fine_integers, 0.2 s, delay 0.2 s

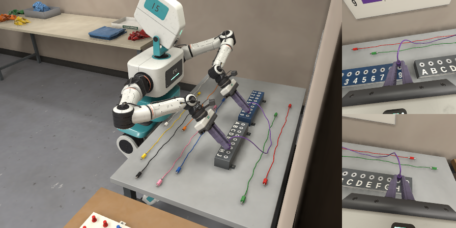R 535 -273 90, 72 2 -70, 1 -100 -1, 15. L 536 72 93, 72 0 -69, 0 -100 1, 15. Base. Camera 817 -1352 923, -39 76 -52, 89 45 -2
53527,-27325,9000,-28796,-70,-12134,1453,53565,7162,9263,28858,98,12265,1457,0,0,0

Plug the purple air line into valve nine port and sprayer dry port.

53492,-27274,8132,-28747,-78,-12157,9,53476,7131,8421,28828,108,12281,14,9,-2,0
